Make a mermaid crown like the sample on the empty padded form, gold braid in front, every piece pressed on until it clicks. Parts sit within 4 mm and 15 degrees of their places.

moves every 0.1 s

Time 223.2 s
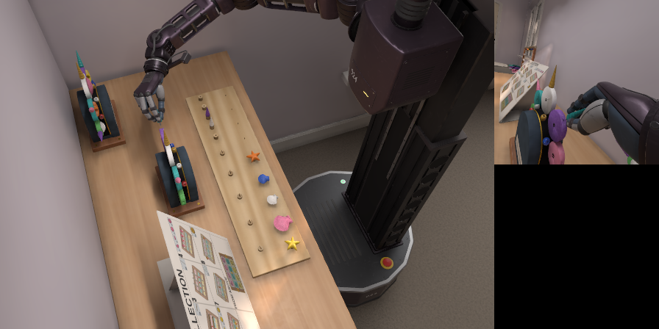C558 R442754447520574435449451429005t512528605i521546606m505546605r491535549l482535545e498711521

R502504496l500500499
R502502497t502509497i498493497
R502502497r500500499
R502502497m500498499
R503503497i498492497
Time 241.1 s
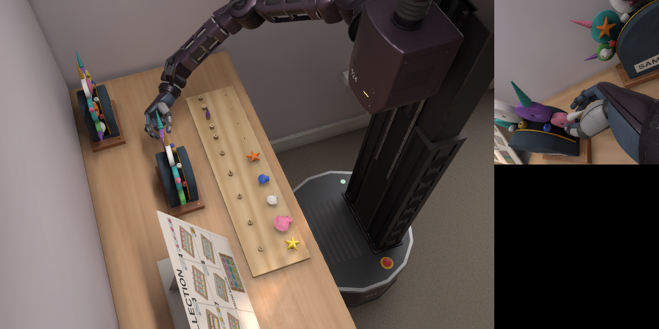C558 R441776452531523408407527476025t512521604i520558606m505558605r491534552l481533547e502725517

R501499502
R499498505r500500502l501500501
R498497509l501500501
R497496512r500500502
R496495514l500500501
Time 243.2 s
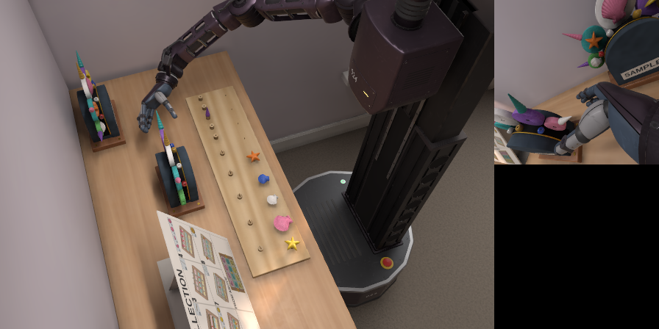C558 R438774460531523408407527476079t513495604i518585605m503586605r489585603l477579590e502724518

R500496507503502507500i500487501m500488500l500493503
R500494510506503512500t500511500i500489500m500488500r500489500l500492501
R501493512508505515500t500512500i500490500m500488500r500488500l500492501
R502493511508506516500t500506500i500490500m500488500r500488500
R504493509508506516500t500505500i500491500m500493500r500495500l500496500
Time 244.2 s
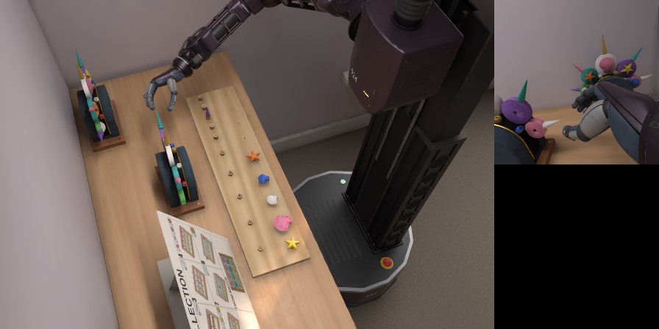C558 R440769469491553416402479497032t513517604i518560605m504563605r490563602l477565592e517724539

R510492502507508515500i500501500
R511491502507508515500
R511491504507509515500t500499500
R512490504507510515500
R514490506506511514500
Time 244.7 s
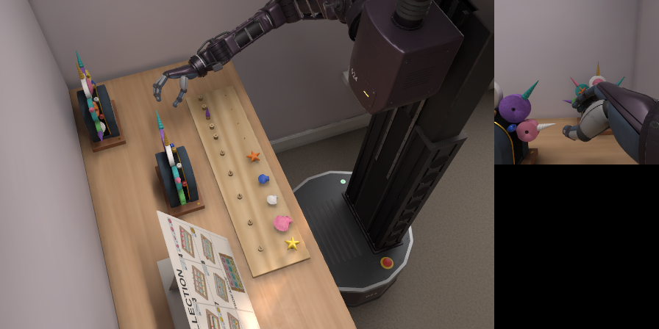C558 R445764471463558427412454508034t513516604i518563606m504562605r490563602l477565592e534740540

R516489507506512513500
R517488509506513511500
R519485515506515507500
R520482521505516502500
R518482527503515495500
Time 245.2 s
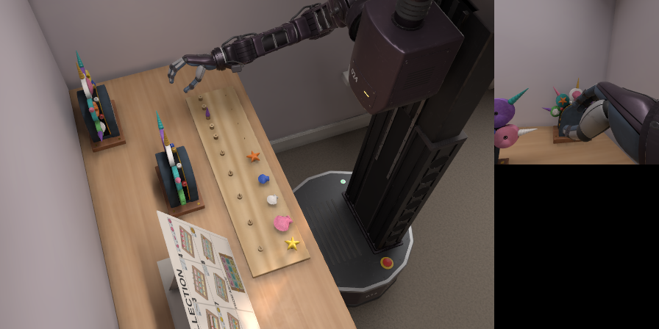C558 R455757481440560447422442524034t513516604i518562606m504562605r490563602l477565592e553753536

R514485529502512488500
R508488529500508484500
R504490527499505483500e489457535
R502493521500503485500
R502495514500502489500
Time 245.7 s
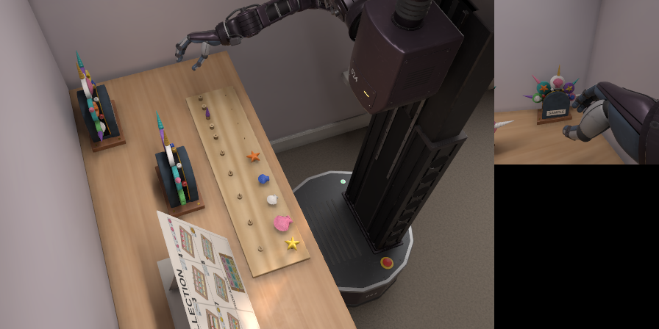C558 R459752496452575454413464533034t513516604i518562606m504562605r490563602l477565592e552736550

R501497506500501494500
R500499501
hold
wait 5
R499501499
hold
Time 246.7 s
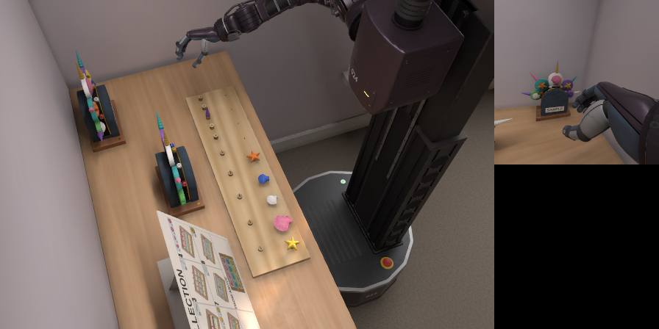C558 R458752497454576454412467534034t513516604i518562606m504562605r490563602l477565592e551733552

R500500499
hold
R501498498
R500494498e500493501
R500488499e500487501
R500483499e501482500
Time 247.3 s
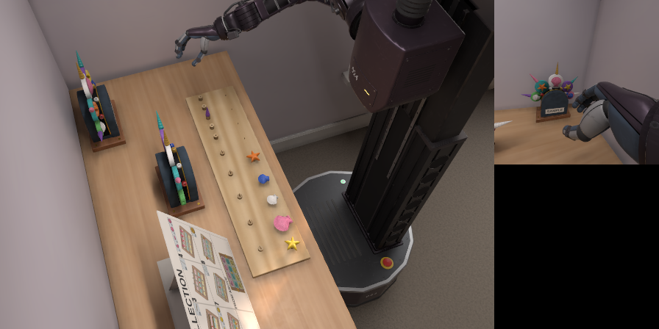C558 R458750497454576454412467534034t513516604i518562606m504562605r490563602l477565592e551730552

R501478499e501479500
R500474499e500476501
R500474499e499475502
R500476499e499476501
R500479499e501479500
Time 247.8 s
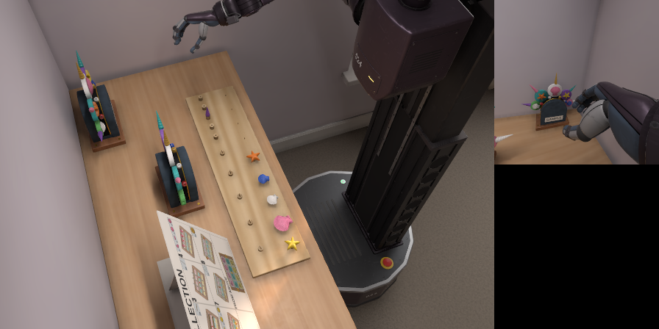C558 R458737497454576454412467534034t513516604i518562606m504562605r490563602l477565592e550718553

R500479499e501479500
R500478499e500478500
R501478499e500478501
R500479498e500479501
R500480498e500480500
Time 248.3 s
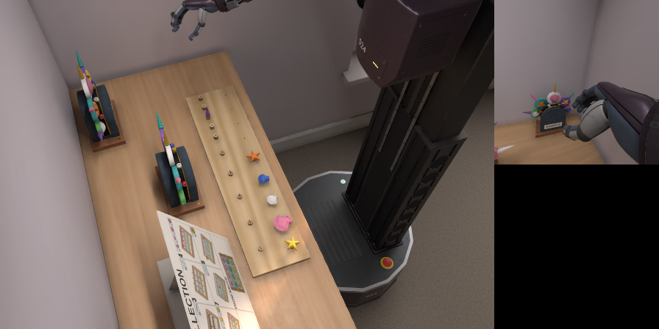C558 R459725497454576454412467534034t513516604i518562606m504562605r490563602l477565592e550706553

R500479499e501479500
R501480499e501479500
R500479499e501479500
R500478499e500478500
R500478499e500478500
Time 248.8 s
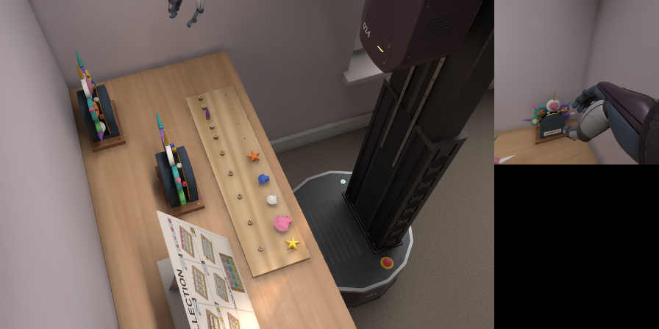C558 R458715497454576454412467534034t513516604i518562606m504562605r490563602l477565592e550695553

R500479499e501479500
R500482499e501480499
R501487498e502484499
R501493498e502491499
hold
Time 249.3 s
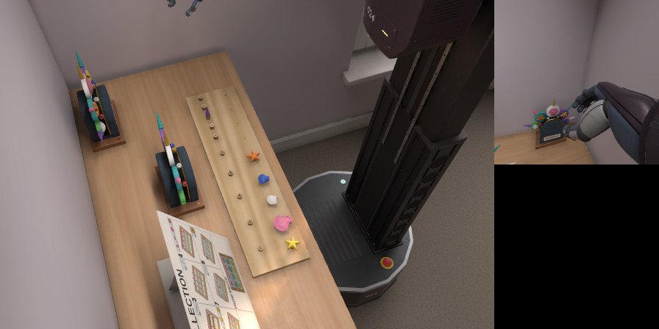C558 R459706497454576454412467534034t513516604i518562606m504562605r490563602l477565592e551686552

hold
hold
hold
B500501501
B501507506
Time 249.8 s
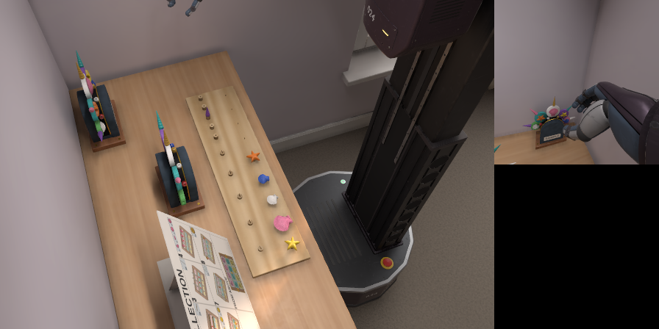C558 R459706496454576454412467534034t513516604i518562606m504562605r490563602l477565592e551687552

B503518516
R500499496 B506531527
B508542537
B509551545
B509559552
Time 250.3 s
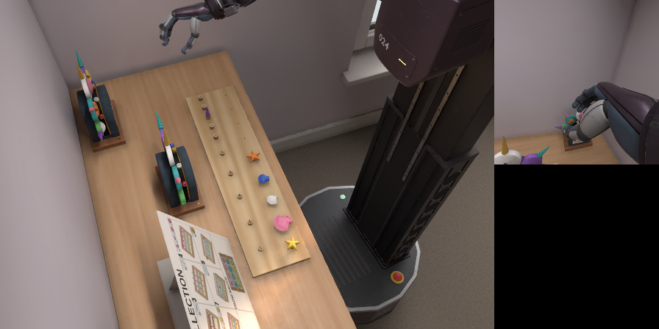C558 R458706457461576448408467522034t513516604i518562606m504562605r490563602l477565592e544687529

B509562555
B509561554
B509559552
B508555548
B507547542
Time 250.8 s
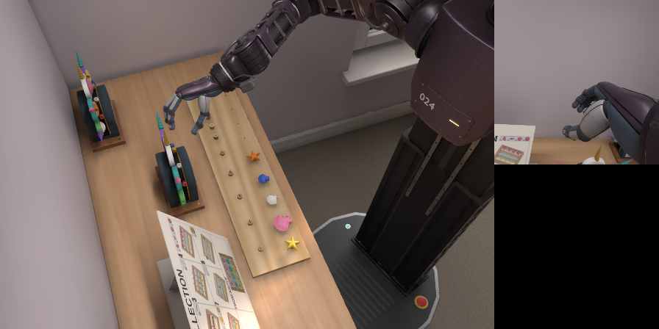C558 R468706398471576442406467503034t513516604i518562606m504562605r490563602l477565592e538686485

B506537533
B505525523
B502512510
B503506506
B508511512
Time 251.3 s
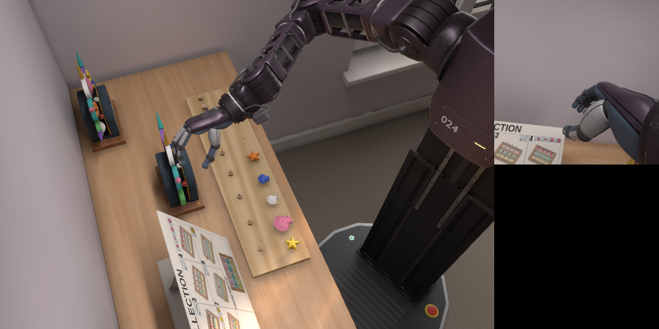C558 R473706381475576440406467498034t513516604i518562606m504562605r490563602l477565592e538686468

B515523525
B521535536
B526543545
B530550551
B532554556
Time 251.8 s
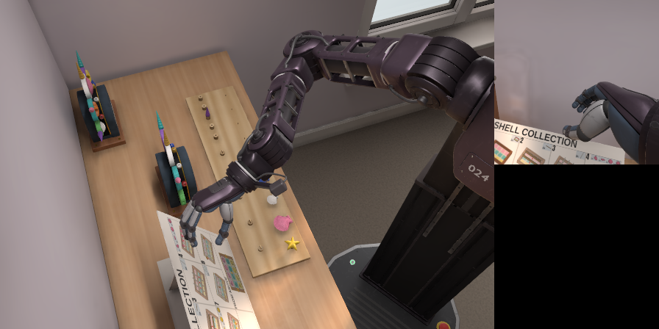C558 R483705333485576437407467483034t513516604i518562606m504562605r490563602l477565592e533687434

B532555557
B530552555
B528548550
B525541543
B520534535
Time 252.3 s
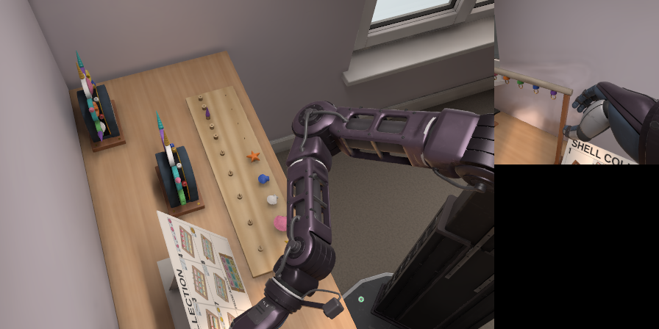C558 R504706280497576435412467465034t513516604i518562606m504562605r490563602l477565592e534686387

B514523524
B507511513
hold
hold
hold
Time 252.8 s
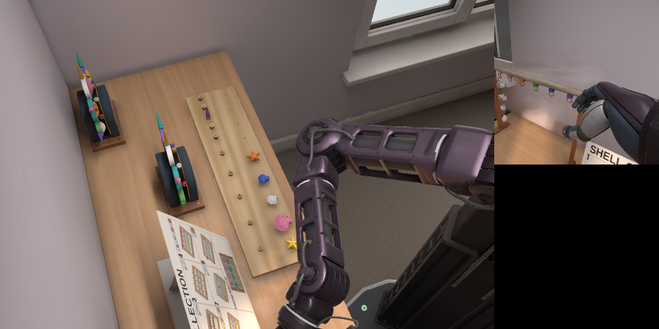C558 R508706272499576435413467463034t513516604i518562606m504562605r490563602l477565592e536686376

hold
hold
hold
hold
hold
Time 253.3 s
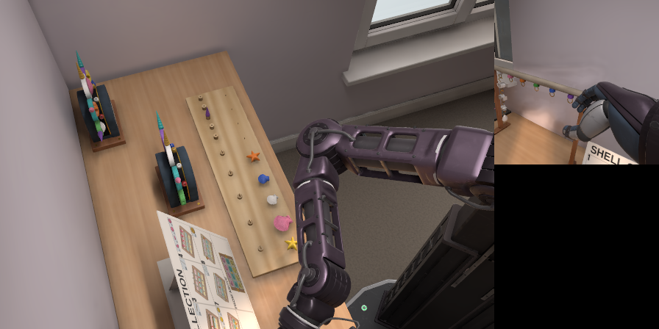C558 R509705272499576435413467463034t513516604i518562606m504562605r490563602l477565592e536686376

R497499504503500497500
R493498508506501494500
R487497513509501491500
R482496516511500489500
R480496517512500488500
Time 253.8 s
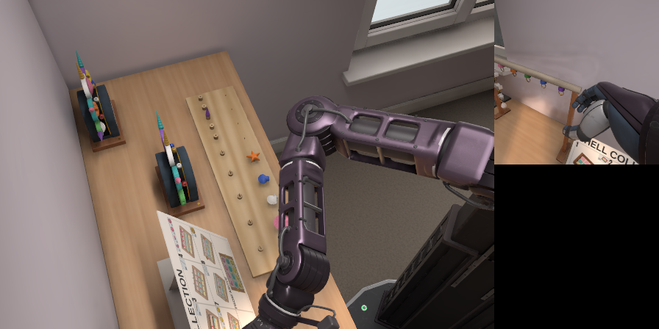C558 R502705279511584447410486460034t513516604i518562606m504562605r490563602l477565592e530673378

R479497518512500487500
R479498518512499487500
R477499518513498487500
R474501520513498487500
R471502522511498488500
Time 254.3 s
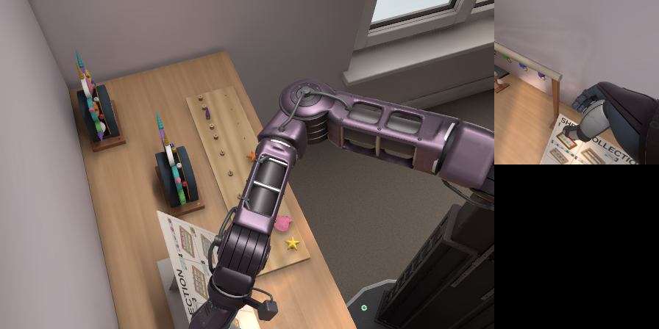C558 R489705290533588467411517458034t513516604i518562606m504562605r490563602l477565592e525661376

R468504526506499492500
R465507529
R464511532e500500500
R465515532e498496497
R467520530
